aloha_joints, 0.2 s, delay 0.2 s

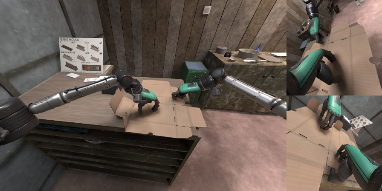R joints 78 40 -72 65 113 -63 -63, 607 -155 12, 4 13 -99, 24 96 13, 28, tips 16 17 107, 16 77 108, 6 43 74, -10 40 66, -21 39 60. L joints 79 38 -75 99 79 -62 -5, 508 27 30, -2 5 -100, -46 89 5, 53, tips 15 -11 124, 23 -79 125, 6 -80 125, -10 -40 66, -21 -39 60. Torso joints 239. Base. Head 6 32. Camera 143 10 422, 77 8 -63, 10 -100 -1
[1.375, 0.668, -1.306, 1.731, 1.370, -1.075, -0.083, 0.55, 0.015, -0.011, 0.124, 0.023, -0.079, 0.125, 0.006, -0.080, 0.125, -0.010, -0.040, 0.066, -0.021, -0.039, 0.060, 1.369, 0.696, -1.264, 1.136, 1.977, -1.106, -1.102, 0.29, 0.016, 0.017, 0.107, 0.016, 0.077, 0.108, 0.006, 0.043, 0.074, -0.010, 0.040, 0.066, -0.021, 0.039, 0.060, 0.239, 0.000, 0.000, 0.000, 0.099, 0.552]

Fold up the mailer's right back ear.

[1.363, 0.644, -1.330, 1.702, 1.352, -1.080, -0.085, 0.65, 0.015, -0.012, 0.124, 0.024, -0.090, 0.126, 0.007, -0.087, 0.127, -0.010, -0.040, 0.066, -0.021, -0.039, 0.060, 1.377, 0.674, -1.262, 1.129, 1.971, -1.107, -1.082, 0.30, 0.017, 0.016, 0.107, 0.016, 0.077, 0.108, 0.006, 0.043, 0.074, -0.010, 0.040, 0.066, -0.021, 0.039, 0.059, 0.238, 0.000, 0.000, 0.000, 0.097, 0.552]
